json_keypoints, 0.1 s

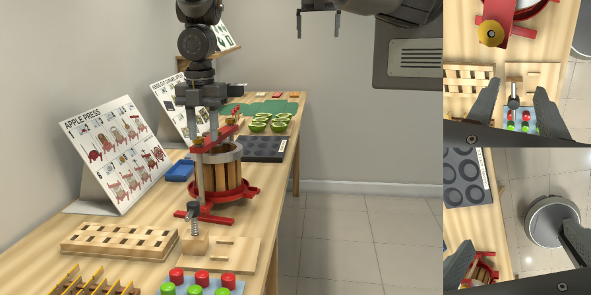R 420 -360 442, 0 0 -100, -92 -40 0, 110. L 484 270 251, 0 0 -100, -99 -13 0, 42. Base. Camera -46 1069 511, 49 -82 -29, -86 -50 -5
{"right": {"points": [420.2, -360.2, 561.8, 480.0, -333.9, 441.9, 360.6, -385.5, 441.7]}, "left": {"points": [483.7, 269.8, 370.6, 452.8, 265.6, 250.6, 514.7, 273.4, 250.6]}, "base": [0.0, 0.0, 0.000]}

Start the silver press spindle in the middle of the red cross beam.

{"right": {"points": [420.1, -359.9, 561.6, 479.8, -333.8, 441.7, 360.5, -385.4, 441.5]}, "left": {"points": [469.5, 319.8, 347.5, 440.5, 308.4, 227.5, 498.8, 330.6, 227.5]}}
